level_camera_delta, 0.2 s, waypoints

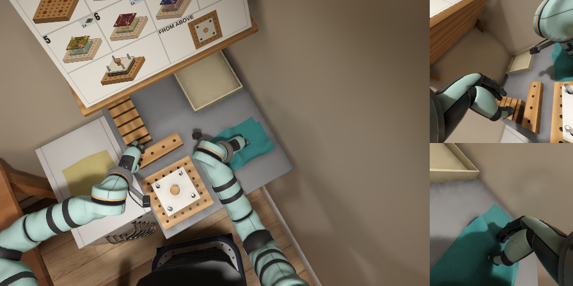R 73 1134 243, 0 100 1, 88 0 47, 31, tips 13 15 105, 18 59 105, 3 59 105. L -197 980 181, 3 98 18, -16 18 -97, 24, tips 13 -21 104, 18 -58 105, 3 -58 105. Base. Camera 1147, 1 97 22, 100 -1 0

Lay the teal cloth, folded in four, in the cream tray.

R500502500500500500491t500505500i500496500m500495500 L500500500500500500501t500500500i499501499m501499500 B500500500
